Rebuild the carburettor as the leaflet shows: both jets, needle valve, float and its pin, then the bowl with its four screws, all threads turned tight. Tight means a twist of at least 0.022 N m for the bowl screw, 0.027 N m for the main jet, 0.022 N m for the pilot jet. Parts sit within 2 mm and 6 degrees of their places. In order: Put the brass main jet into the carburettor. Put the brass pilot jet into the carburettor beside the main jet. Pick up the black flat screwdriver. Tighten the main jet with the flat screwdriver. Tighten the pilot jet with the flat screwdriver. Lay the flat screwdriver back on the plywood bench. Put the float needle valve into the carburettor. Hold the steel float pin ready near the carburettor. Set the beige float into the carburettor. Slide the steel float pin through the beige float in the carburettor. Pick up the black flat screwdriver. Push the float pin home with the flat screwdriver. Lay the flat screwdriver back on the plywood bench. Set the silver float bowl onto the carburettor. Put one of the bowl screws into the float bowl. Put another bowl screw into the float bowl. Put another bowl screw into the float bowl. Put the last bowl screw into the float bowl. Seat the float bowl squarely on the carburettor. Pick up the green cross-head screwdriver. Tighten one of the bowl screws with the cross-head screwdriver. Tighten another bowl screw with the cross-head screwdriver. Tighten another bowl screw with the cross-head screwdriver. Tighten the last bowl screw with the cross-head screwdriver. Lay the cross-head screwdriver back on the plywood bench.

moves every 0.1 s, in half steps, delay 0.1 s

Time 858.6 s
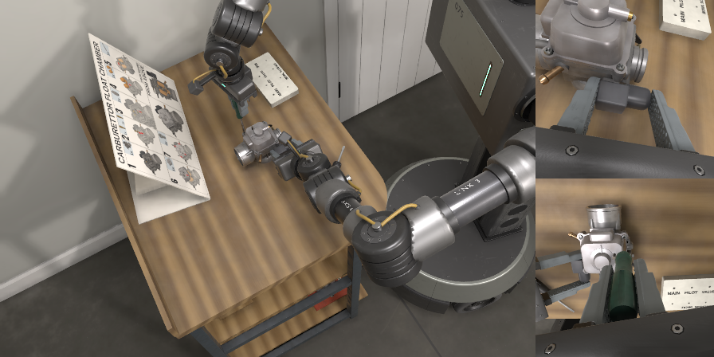C560 R451760446500600500420500560020e487670493 L474791437460557572587500549050e523719336

R493498503500372500500e498502500
R494500501500374500500e498502498
R494500499500380500500e498506500
R496500499500420500500
R498500500500464500500
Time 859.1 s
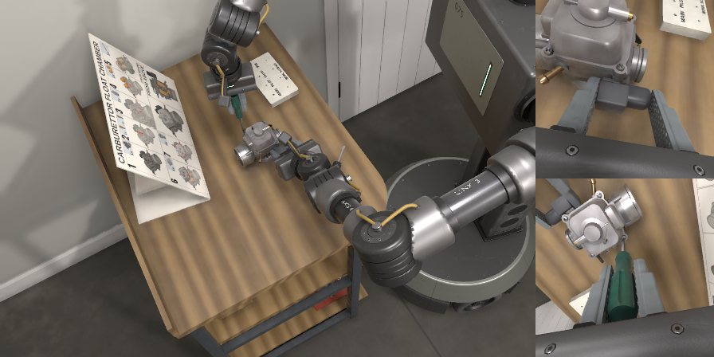C560 R450760446500600500405500469020e487670493 L474791437460557572587500549050e523719336

hold
R500500500
R500502500
hold
R500506500
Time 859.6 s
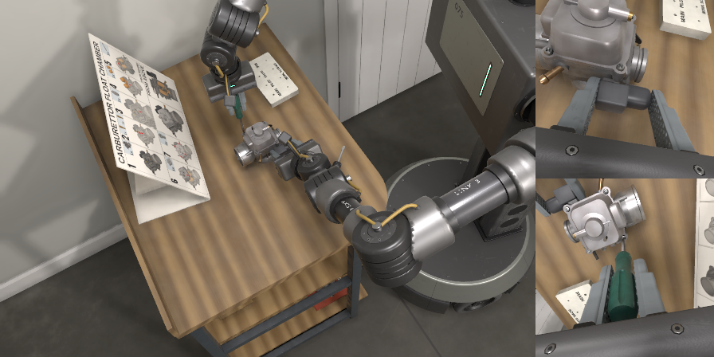C560 R449760446500600500406500466020e487670493 L474791437460557572587500549050e523719336

R500508500
hold
hold
hold
R504502501500546500500
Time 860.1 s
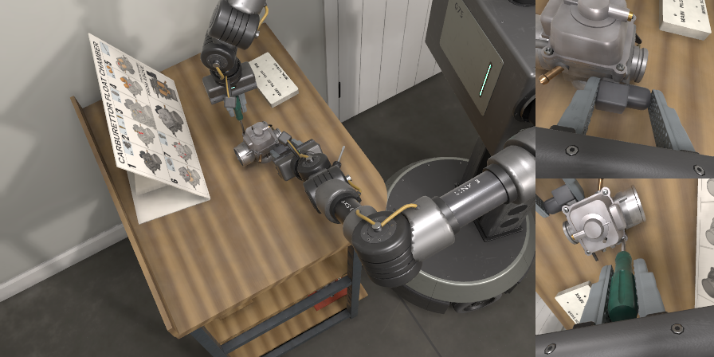C560 R449761446500600500406500466020e487671493 L474791437460557572587500549050e523719336

R506504501500594500500
R506504501500624500500
R506504499500626498500
R507504497500628498500e493518505
R507504495500628500500e498506502
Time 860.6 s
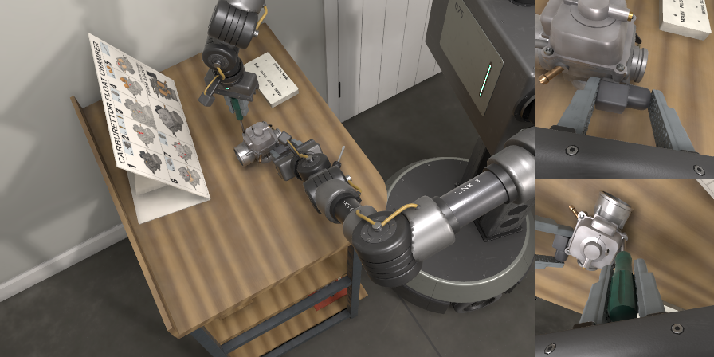C560 R451761446500600500410500545020e485675495 L474791437460557572587500549050e523719336

R505504495500628500500e500502500
R505504495500628500500e501500496
R501504492500628498500e501502494
R501504492500628500500e501500494
R499504492500628500500e501500492
